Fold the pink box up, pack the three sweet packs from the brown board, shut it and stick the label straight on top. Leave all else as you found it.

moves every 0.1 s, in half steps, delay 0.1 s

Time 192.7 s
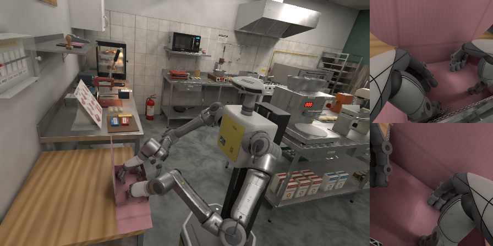C524 R447693468500600499405499468058t512512633i525587635m507586635r488589631e495667558 L464684444495574567596486522027t515468634i525426635m506426636r489425631e569676386

L532434449507476515500t498511500i500497500m500497500r500497500
L554464440509474514500t499505500i500499500m500499500r500499500
L572488434509472511500i500495500m500495500r500495500
L581502430511472510500t500498500i500497500m500497500r500497500
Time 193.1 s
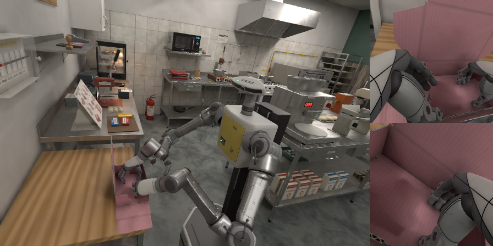C524 R447693468500600499405499468058t512512633i525587635m507587635r488589631e495667558 L470672435477570568593494537043t513481634i525423635m506422636r489422631e579679383

L583508429514472510500t500501500i500495500m500495500r500495500
L584512431513472509500t500499500i500498500m500498500r500498500
R502520503 L580528443511472510500t500503500i500496500m500496500r500496500
L577548457510472512500t500501500i500499500m500499500r500499500
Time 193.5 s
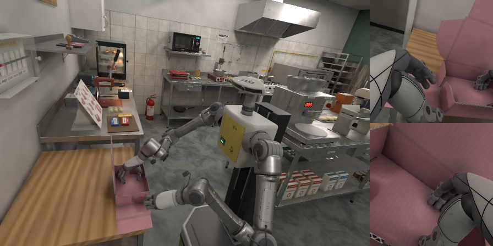C524 R447693468500600499405499468058t512512633i525587635m507587635r488589631e495667558 L487672420458562567583496556047t513481634i525418635m506418636r489417631e605685385

L572570471509472514500t499504500i500496500m500496500r500496500
L565586483507472512500t500501500i500499500m500499500r500499500
L543592490505478508500t499504500i500496500m500496500r500496500
L520590494503486505500t499504500i500496500m500496500r500496500
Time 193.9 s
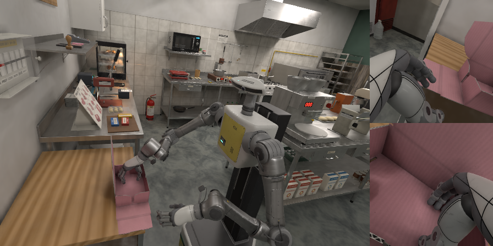C524 R447693468500600499405499468058t512512633i525587635m507587635r488589631e495667558 L502685413440553560570499571053t513484634i525415635m506414636r489414631e631694404

L495580496
L475564494501498502500
L451536490
L439508486
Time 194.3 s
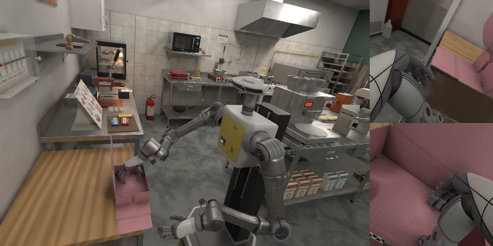C524 R447693468500600499405499468058t512512633i525587635m507587635r488589631e495667558 L501701411435550557566500575061t512488634i525411635m506411636r489410631e636697415

L458464486491504501500e453496456
L483430492486512504500t500501500i500499500m500499500r500499500
L492416503484518505500
L484416512484522508500i500498500r500499500
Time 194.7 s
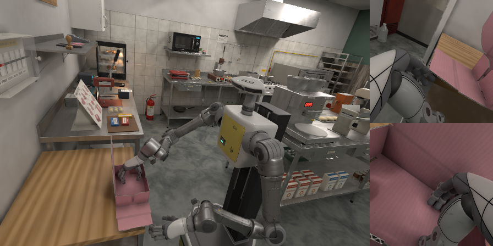C524 R447693468500600499405499468058t512512633i525587635m507586635r488589631e495667558 L493696408436552557569505572061t512488634i525411635m506410636r489410631e627696407

L475424528483524511500t500501500i500498500m500499500r500499500
L469432541481522514500i500498500
L467446554480518517500
L467460561479516520500t500501500i501498501m500499500r500499500
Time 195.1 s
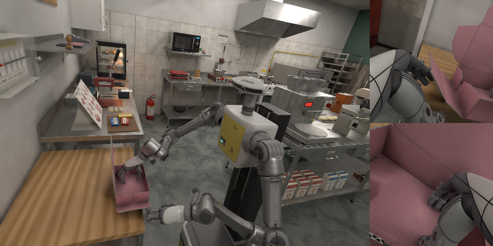C524 R447693468500600500405499468058t512512633i525587635m507586635r488589631e495667558 L488680414442555560579519559064t512489634i524409635m507409636r489409631e619691394

L470476566477510524500
L473488566477504527500i501499500
L476500567480496524500
L478510563485488521500
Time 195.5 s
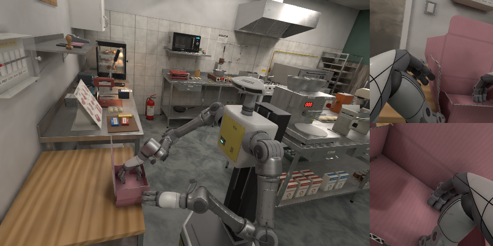C524 R447693468500600499405499468058t512512633i525587635m507586635r488589631e495667558 L482674427437555555578541548066t512490634i525407636m507408636r489408631e612695401

L477514557489484516500
L475512546494486509500i500502500
L468508527500492496500e466506543
L463504512504498483500i500502500e449494483
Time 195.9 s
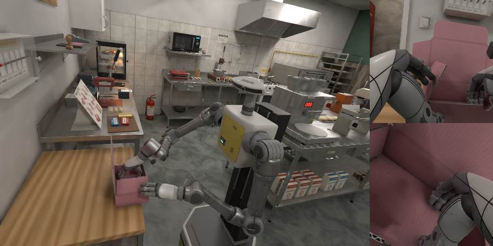C524 R447693468500600499405499468058t512512633i525587635m507587635r488589631e495667558 L477676438426551544567554551066t512490634i525407635m507408636r489408631e609703426

L467504500495504477500i500502500
L476506496483508473500m500501500
L486504497474508474500i500501500
L493504497473510477500i500501500m500501500r500501500
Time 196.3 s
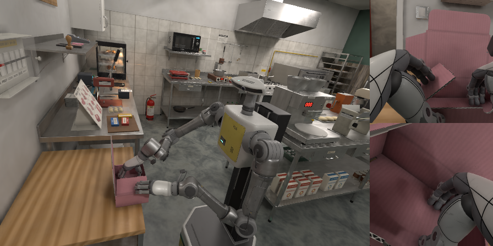C524 R447693468500600499405499468058t512512633i525587635m507587635r488589631e495667558 L471676438434563541574547548066t512490634i525409635m507407635r489408631e598700419

L494510494481516477500t500494500i500503500m500501500r500504500
L492514491490520476500t500492499i500504500m499502500r500505500
L495512492496516482500t500493500m499502501
Lt500493500i500503500m499503501r500503500
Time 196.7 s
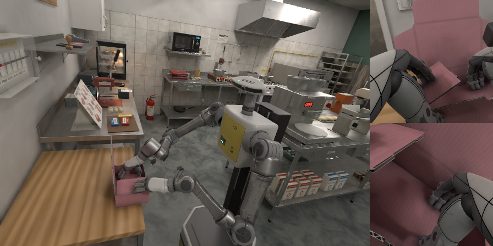C524 R447693468500600499405499468058t512513633i525588635m507587635r488589631e495667558 L470677438448577537585541533063t512489634i525411635m508407634r489411631e590694404

Lt500494500i500503500m499504501r500504500
Lt500496500i500501500
L498510501500502496500t500498500i500499500m499503501
L495508510495514496500t500499500
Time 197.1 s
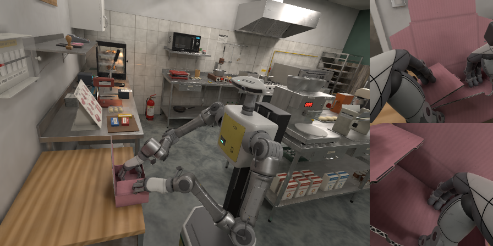C524 R447693468500600499405499468058t512513633i525587635m507587635r488589631e495667558 L470677437451579538587540530060t512487634i525415635m508408634r489412631e588692401

L493506519490528495500
L493506523484536493500i500499500
L494510525483536492500t500499499
L500514519483536487500t500499500m500501500
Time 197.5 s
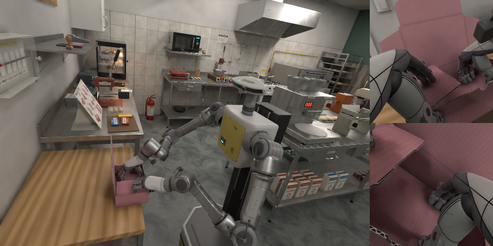C524 R447693468499600500405499468058t512512633i525587635m506587635r488589631e495667558 L470676439457582537590541513061t512488634i525413635m507409635r488413630e585687392

L504516510482536486500
L507512496483536492500t500501500i500498500m500499500r500501501
L510510489486536500500r500498501
L513508487487536501500t499504500i500494500m500496500r500493500
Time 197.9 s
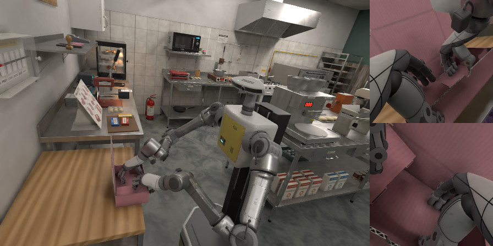C524 R447693468500600499405499468058t512512633i525587635m506587635r488589631e495667558 L470679441471590533592536484060t512487634i525412635m507410635r489413631e579674378

L512508485485536502500t500501500i500498500m500499500r500496500
L506508487485536502500t499504500i500496500m500497500r500495500
L501508490484534501500t500502500i500498500m500499500
L497508492481534500500t500502500m500498500r500498500
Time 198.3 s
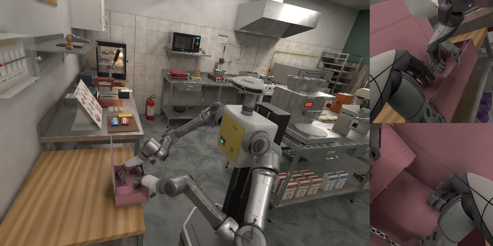C524 R447693468500600499405499468058t512512633i525587635m506587635r488589631e495667558 L473680438476593529583535456066t512490634i525408635m507407635r489406631e578661367

L493506497479532501500m499500500r500501500
L490506499478532499500
L488508500478532499500t500499500i500502500m500500501
L487510499477530500500t500497500m500501500r500504500
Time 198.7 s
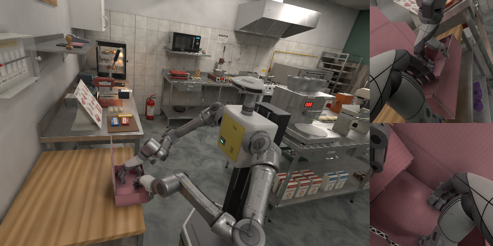C524 R447693468500600499405499468058t512512633i525587635m506587635r488589631e495667558 L472682437481596520569528433070t512492634i525406635m506405635r489405631e571648362

L487512499474528504500t500492500i500504500m500503500r500506500
L487512501474526507500t500493500m500503500
L487514501475526509500t500494500i500504500m500504500
L490518499476522508500t500495499i500505500m500504500r500504500
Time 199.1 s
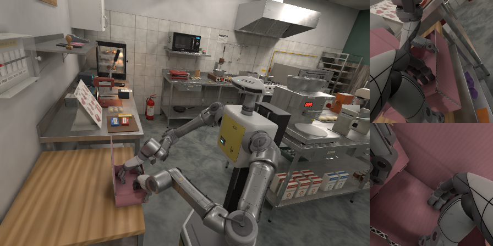C524 R447693468500600499405499468058t512512633i525587635m506587635r488589631e495667558 L469684436480598507552516416061t513486634i525409635m506407635r489411631e563641362

L492518498480518510500t500495499i499506500m500504500r500505500
L494516499484512512500t500495500i499506500m500504500r500505500
L499516498489508512500t500496500i500506500m500504500r500504500
L501512497492506510500t500497500i500505500m500504500r500504500
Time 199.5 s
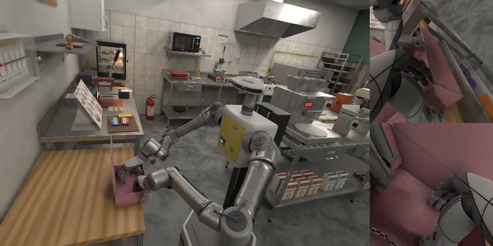C524 R447693468500600499405499468058t512512633i525587635m506587635r488589631e495667558 L467688435473596496538507408051t514480634i525414635m506412635r489416631e559640364

L501508494495506508500t500496500i500505500m500504500r500504500
L503504493499504506500t500496500i500505500m500504500r500504500
L503502493499504503500t500496500i500505500m500503500r500503500
L501500494502502503500t500497499i500506499m500503499r500503500
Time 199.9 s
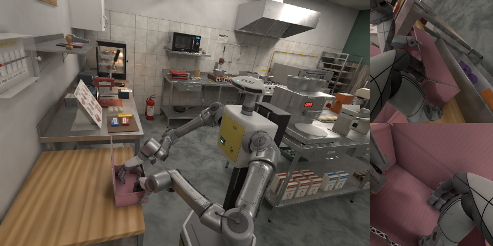C524 R447693468500600499405499468058t512512633i525587635m506587635r488589631e495667558 L467689434467594494534506406042t514475634i525417635m506417635r489421631e561641363

L501500494505502504500t500497499i500507499m500503500r500503500
L500500493509500504500t500497499m500503500r500503500
L500498493514500503500t500497500i499506499
L500498493519500507500t500496500i499507499m500502500r500502500
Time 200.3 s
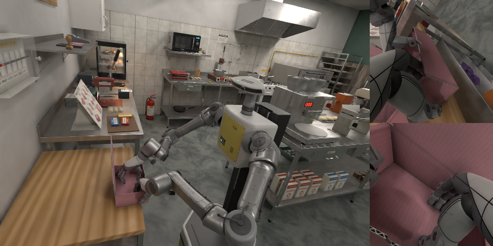C524 R447693468500600499405499468058t512512633i525587635m506587635r488589631e495667558 L467690433465593498533510406035t515472633i525420635m506421635r489424631e564641362

L501498494521500508500t500495499i499507499m500503499
L500498496516500507500t500495499i500508499m500503500r500502499
Lt500494499i500508499m500504500r500503499
Lt500494499i500508499
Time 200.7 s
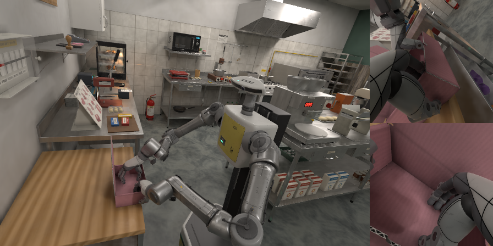C524 R447693468500600499405499468058t512512633i525587635m506587635r488589631e495667558 L467689433460591510531524408025t516466632i525425635m506424635r489426631e568643360

Lt500494498i499508498m500504499
Lt500492498i499510498m500505499
Lt500492498i499510498
Lt500491498i499511498r500502500
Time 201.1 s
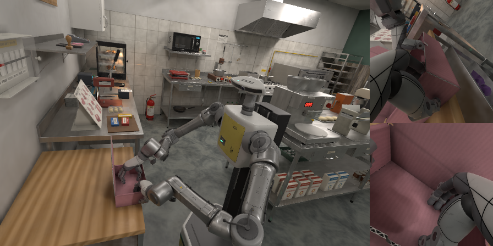C524 R447693468500600499405499468058t512512633i525587635m506587635r488589631e495667558 L467689433460591510531524408021t516463632i525426635m506426635r489427631e568643360

Lt500489497i499512498m500505499
Lt500487496i499512497m500506499r500502500
Lt501485495i499513496r500503499
Lt501484495i498514496m500507498
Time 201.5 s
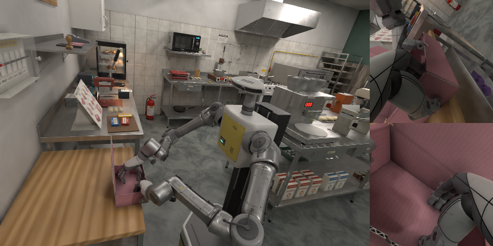C524 R447693468500600499405499468058t512512633i525587635m506587635r488589631e495667558 L467689433460591510531524408019t517463632i525428635m506428635r489428631e568643360

Lt501483494i498515496
Lt501482494
Lt501481493
Lt501480492i498516495m500507497
Lt501479491i498517494m500508497
Lt502477491i498518494m500509497
Lt502476490i498519494r500503500
Lt502475490
Lt502474489i498520494m499510497
Lt502473488i498520493r500505499
Lt502472488i498521493
Lt503471487i497522492m500510496
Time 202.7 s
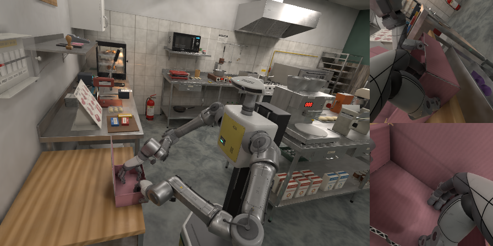C524 R447693468500600499405499468058t512512633i525587635m506587635r488589631e495667558 L467689433460591510531524408017t517462633i525429636m506429635r489429631e568643360

Lt503470486m500511496
Lt503469486i497522492r500505499
Lt503469486
Lt503470486
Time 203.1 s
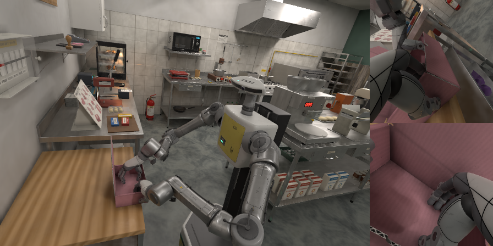C524 R447693468500600499405499468058t512512633i525587635m506587635r488589631e495667558 L467689433460591510531524408017t517462633i524429636m506429635r489429632e568643360

Lt503470486r500506498
Lt503470486
Lt503470486
Lt503470486r500505499
Lt503470486
Lt503470486
Lt503470486r500506498
Lt502470486
Lt502470486
Lt502470486
Lt502470486
Lt502470486r500505499
Lt502470486
Lt502470486
Lt502470486r500506498
Lt502470486
L500502500502498499500t502470486
L499500498507500500500t502470486
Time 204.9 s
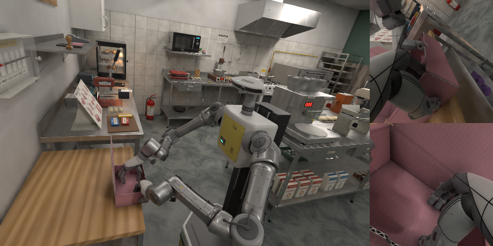C524 R447693468500600499405499468058t512512633i525587635m506587635r488589631e495667558 L467689433460591510531524408017t517462633i524429636m506429635r489430631e568643360

L501500497514500503500t502470486
L501500497518498505500t502470486
L501500497518498505500t502470486
L501498497518500505500t502471486i498518493
